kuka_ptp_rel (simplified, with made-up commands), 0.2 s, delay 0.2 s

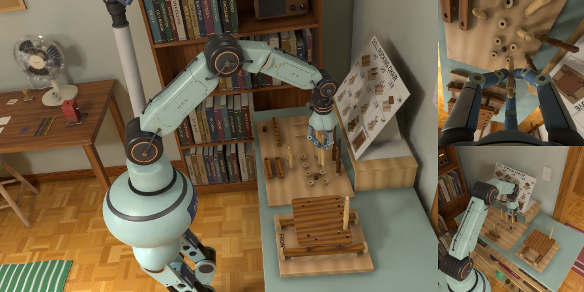R joints -12 42 81 0 53 18, 577 126 175, 1 1 -100, 99 -11 1, 8, tips 0 -12 146, 10 6 146, -10 5 146. Torso joints 320. Base. Camera 379 -1042 1165, -11 77 -63, 99 2 -15

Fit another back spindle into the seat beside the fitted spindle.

PTP_REL {A1 5.20, A2 -2.24, A3 0.10, A4 0.71, A5 2.04, A6 -12.74}
GRIP(0.0)
